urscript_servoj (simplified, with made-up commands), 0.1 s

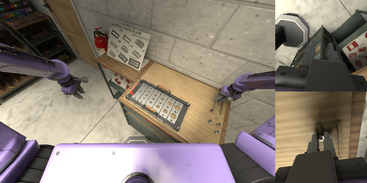R joints 139 42 -25 87 -4 -46 13, 420 -585 33, 0 0 -100, -57 -82 0, 15. L joints 159 13 -14 122 -1 -41 90, 409 353 131, -1 0 -100, 100 -4 -1, 28. Torso joints 788. Base. Head 0 58. Camera 119 -1 629, 53 0 -85, 0 -100 0
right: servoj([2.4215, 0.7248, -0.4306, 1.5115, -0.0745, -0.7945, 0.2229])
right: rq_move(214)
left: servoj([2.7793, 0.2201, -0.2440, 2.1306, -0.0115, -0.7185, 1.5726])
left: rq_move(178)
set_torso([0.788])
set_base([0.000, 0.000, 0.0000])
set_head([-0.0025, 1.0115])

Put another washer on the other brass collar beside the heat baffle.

right: servoj([2.5367, 0.6769, -0.4747, 1.5708, -0.0754, -0.8516, 0.2658])
right: rq_move(227)
left: servoj([2.7775, 0.2220, -0.2454, 2.1312, -0.0134, -0.7146, 1.5703])
set_torso([0.789])
set_base([0.000, 0.000, -0.0001])
